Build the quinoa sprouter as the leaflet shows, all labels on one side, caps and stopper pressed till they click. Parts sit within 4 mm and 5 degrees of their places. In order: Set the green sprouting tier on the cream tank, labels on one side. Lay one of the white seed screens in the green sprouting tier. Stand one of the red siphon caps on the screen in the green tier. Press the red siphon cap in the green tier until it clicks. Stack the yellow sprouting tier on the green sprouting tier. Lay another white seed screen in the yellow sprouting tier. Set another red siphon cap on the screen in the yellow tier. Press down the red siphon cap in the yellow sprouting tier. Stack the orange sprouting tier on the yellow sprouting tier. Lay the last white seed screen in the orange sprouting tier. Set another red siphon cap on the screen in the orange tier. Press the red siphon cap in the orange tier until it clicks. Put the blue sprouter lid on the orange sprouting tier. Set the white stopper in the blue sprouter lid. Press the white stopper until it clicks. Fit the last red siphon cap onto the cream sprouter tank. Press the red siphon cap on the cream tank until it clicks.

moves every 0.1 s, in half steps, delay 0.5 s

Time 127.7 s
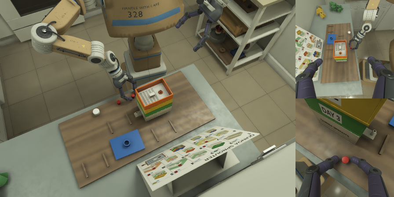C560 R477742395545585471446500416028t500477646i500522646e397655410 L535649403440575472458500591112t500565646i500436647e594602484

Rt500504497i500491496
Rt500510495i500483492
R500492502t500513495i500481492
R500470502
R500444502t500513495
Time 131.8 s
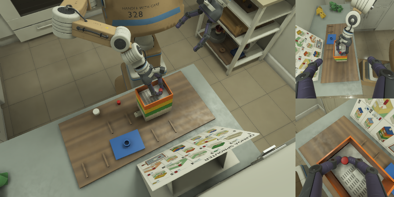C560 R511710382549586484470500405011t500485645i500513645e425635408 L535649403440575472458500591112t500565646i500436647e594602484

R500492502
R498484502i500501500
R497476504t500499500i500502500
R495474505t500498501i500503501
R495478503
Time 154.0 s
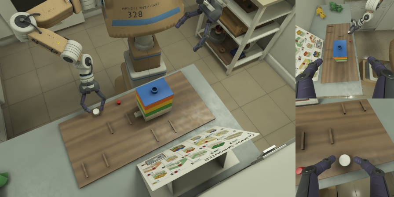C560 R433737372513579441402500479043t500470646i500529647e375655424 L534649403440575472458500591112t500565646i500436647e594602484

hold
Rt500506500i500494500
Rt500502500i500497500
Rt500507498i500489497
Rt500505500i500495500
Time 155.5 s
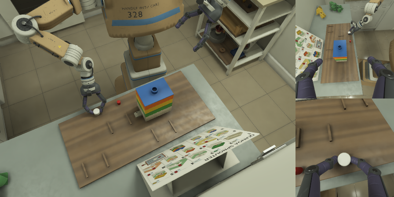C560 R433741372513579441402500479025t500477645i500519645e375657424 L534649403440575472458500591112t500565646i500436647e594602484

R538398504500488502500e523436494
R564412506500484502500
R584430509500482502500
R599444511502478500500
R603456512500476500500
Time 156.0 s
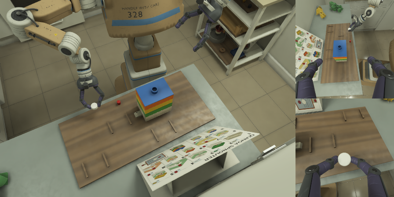C560 R434724373515579441403501477024t500478645i500520646e374650426 L534649403440575472458500591112t500565646i500436647e594602484

R605462512500476500500
R603464512500476500500e570466477
R606464510500474500500e570470481
R606464510500476498500e570478483
R601466512500478498500e571482487
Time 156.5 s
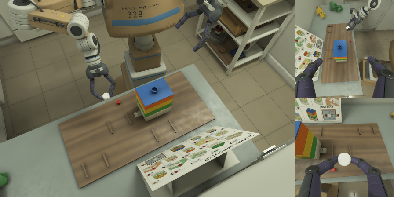C560 R454705374524579444408500461024t500478645i500520646e385636421 L535649403440575472458500591112t500565646i500436647e594602484

R595468511498480498500
R590472510498484500500
R579480510500488500500
R563492510500490498500
R545502507
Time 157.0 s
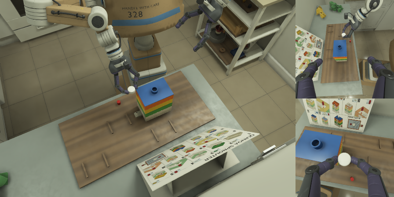C560 R482697377535580451418500443024t500478645i500520646e404627415 L535649403440575472458500591112t500565646i500436647e593602484

R522504503
R506502503498498500500
hold
hold
hold
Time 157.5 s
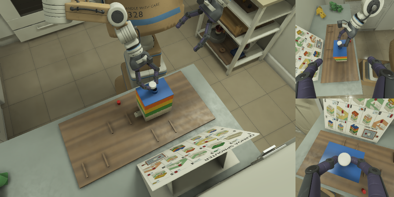C560 R503693379541580455426500433024t500478645i500520646e421624413 L535649403440575472458500591112t500565646i500436647e593602484

R500496502
R498500502
R496504501
R494508501
R496510501
R497510504
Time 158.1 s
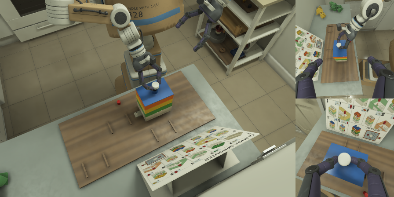C560 R504694379541579455426500432024t500478645i500520646e423625413 L535649403440575472458500591112t500565646i500436647e594603484

R499510504
R500510502
R500510502
R498506502
hold
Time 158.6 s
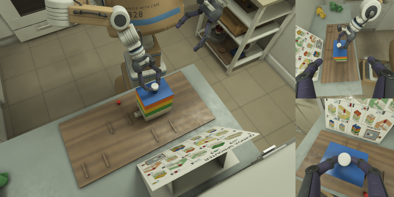C560 R504696379541579455426500432024t500478645i500520646e423626412 L535649403440575472458500591112t500565646i500436647e594603484

hold
hold
hold
hold
R497498504
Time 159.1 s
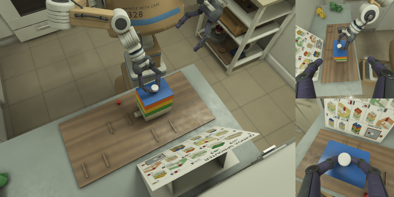C560 R504699379541579455426500432024t500478645i500520646e423628411 L535649403440575472458500591112t500565646i500436647e594603484

R495498503
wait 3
Rt500508497i500488496
Rt500500501i500499500
Rt500498500i500502500
Rt500496500i500504500
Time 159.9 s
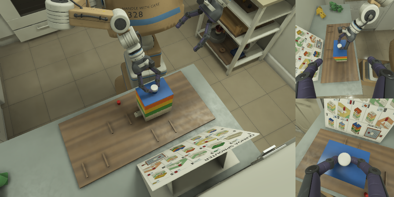C560 R503699379541579455426500432025t500478645i500520646e422628411 L535649403440575472458500591112t500565646i500436647e594603484

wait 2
Ri500503500
hold
R499492504i500502501
R499482504i500502501
R499474504t500499501
R500470502
R499478504
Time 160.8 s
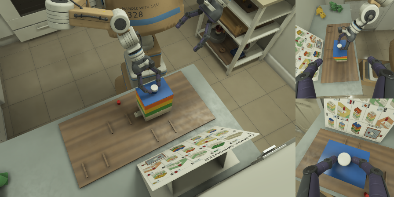C560 R503699379541579455426500432034t500473646i500525646e422628411 L535649403440575472458500591112t500565646i500436647e594603484

R498488502
R498494502
hold
hold
Rt500506500i500495500
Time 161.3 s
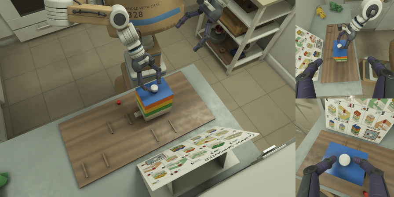C560 R503694379541579455426500432038t500472646i500527647e422626413 L535649403440575472458500591112t500565646i500436647e594603484

hold
Rt500506500i500495500
Rt500506500i500495500
Rt500506500i500495500
Rt500506500i500495500
Rt500506500i500494500
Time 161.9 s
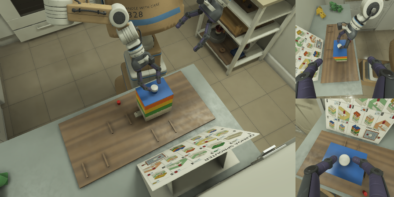C560 R503693379541579455426500432033t500475647i500525647e422625413 L535649403440575472458500591112t500565646i500436647e594603484

Rt500506500i500495500
Rt500506500i500494500
Rt500506500i500494500
Rt500506500i500494500
Ri500494500
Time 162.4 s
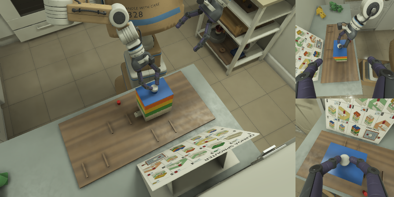C560 R503693379541579455426500432016t500485646i500518647e422625413 L535649403440575472458500591112t500565646i500436647e594603484

R500502502i500494500
R502512502t500505498i500494498
R504518501t500512494i500484492
R502524500t500518490i500474485
R500526498t500525484i500464475
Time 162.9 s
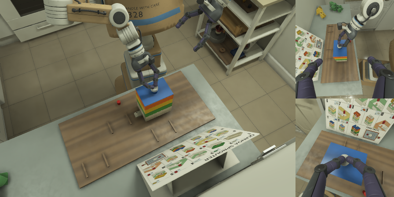C560 R503693379541579455426500432000t500494647i500510647e422625413 L535649403440575472458500591112t500565646i500436647e594603484

R498526498
Ri500465477
R498524498504500503500t500523486
hold
hold
